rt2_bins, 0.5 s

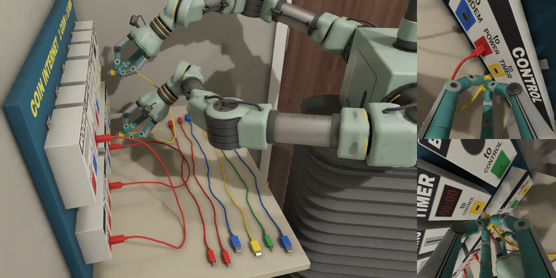R 731 -113 1112, 73 27 -62, -59 -21 -78, 7, tips 0 -4 144, 15 8 144, -13 6 145. L 705 -36 951, 73 27 -62, 59 21 78, 7, tips 0 3 144, 14 -6 146, -14 -5 146. Base. Camera 377 745 1504, 9 -81 -58, -99 -11 0

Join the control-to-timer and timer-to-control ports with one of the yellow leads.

0 143 134 129 128 126 130 255 128 128 128 128 128 128 128 128 128 141 131 130 126 128 130 255 128 128 128 128 128 128 128 128 128 128 128 128
